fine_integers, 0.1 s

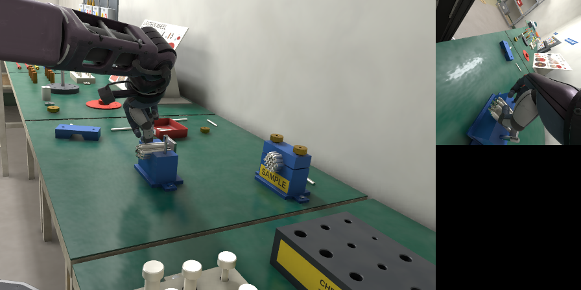R 412 -217 74, 25 5 -97, -18 98 0, 9, tips 14 24 90, 15 55 92, 6 36 61, -8 34 54, -18 32 48. Base. Camera 283 -895 312, 36 87 -32, 93 -35 11
41196,-21681,7398,-2543,28692,372,912,1413,2402,9034,1475,5514,9176,557,3634,6067,-842,3381,5390,-1791,3227,4848,0,0,0

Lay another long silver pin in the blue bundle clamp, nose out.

38926,-21549,9197,-2550,28693,375,972,1420,2390,9035,1432,5531,9144,557,3664,6193,-846,3410,5483,-1787,3223,4891,7,-17,0
